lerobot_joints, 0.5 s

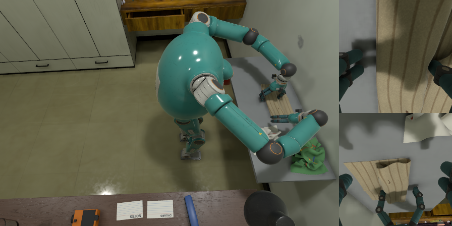R joints 61 68 -55 93 -73 69 31, 478 -224 906, -1 49 -87, -100 0 1, 118, tips 0 -68 145, 12 67 146, -12 67 147. L joints 80 18 -67 73 -107 88 69, 472 -41 852, -1 -2 -100, 100 1 -1, 87, tips 0 53 145, 12 -51 147, -12 -51 146. Torso joints 482. Base. Camera -124 -741 1840, -3 53 -85, 100 -2 -5
{"right_j1.pos": 61.0, "right_j2.pos": 68.0, "right_j3.pos": -55.0, "right_j4.pos": 92.6, "right_j5.pos": -72.8, "right_j6.pos": 69.2, "right_j7.pos": 30.7, "right_grip.pos": 94, "right_thumb_x.pos": 0.0, "right_thumb_y.pos": -68.3, "right_thumb_z.pos": 145.4, "right_index_x.pos": 11.5, "right_index_y.pos": 67.2, "right_index_z.pos": 146.5, "right_middle_x.pos": -11.5, "right_middle_y.pos": 67.1, "right_middle_z.pos": 146.6, "left_j1.pos": 80.3, "left_j2.pos": 18.3, "left_j3.pos": -67.2, "left_j4.pos": 73.0, "left_j5.pos": -106.7, "left_j6.pos": 88.3, "left_j7.pos": 69.0, "left_grip.pos": 69, "left_thumb_x.pos": 0.0, "left_thumb_y.pos": 52.8, "left_thumb_z.pos": 145.5, "left_index_x.pos": 11.5, "left_index_y.pos": -51.3, "left_index_z.pos": 146.6, "left_middle_x.pos": -11.5, "left_middle_y.pos": -51.4, "left_middle_z.pos": 146.4, "t1.pos": 482.4, "forward.pos": 0.0, "left.pos": 0.0, "turn_left.pos": 0.0}

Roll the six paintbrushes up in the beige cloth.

{"right_j1.pos": 61.0, "right_j2.pos": 68.0, "right_j3.pos": -55.0, "right_j4.pos": 92.6, "right_j5.pos": -72.8, "right_j6.pos": 69.2, "right_j7.pos": 30.6, "right_grip.pos": 94, "right_thumb_x.pos": 0.0, "right_thumb_y.pos": -68.7, "right_thumb_z.pos": 145.4, "right_index_x.pos": 11.5, "right_index_y.pos": 67.6, "right_index_z.pos": 146.7, "right_middle_x.pos": -11.5, "right_middle_y.pos": 67.6, "right_middle_z.pos": 147.0, "left_j1.pos": 79.7, "left_j2.pos": 19.1, "left_j3.pos": -67.4, "left_j4.pos": 76.5, "left_j5.pos": -106.9, "left_j6.pos": 88.8, "left_j7.pos": 71.4, "left_grip.pos": 69, "left_thumb_x.pos": 0.0, "left_thumb_y.pos": 52.3, "left_thumb_z.pos": 145.5, "left_index_x.pos": 11.5, "left_index_y.pos": -51.9, "left_index_z.pos": 146.4, "left_middle_x.pos": -11.5, "left_middle_y.pos": -51.8, "left_middle_z.pos": 146.4, "t1.pos": 482.5, "forward.pos": 0.0, "left.pos": 0.0, "turn_left.pos": 0.0}
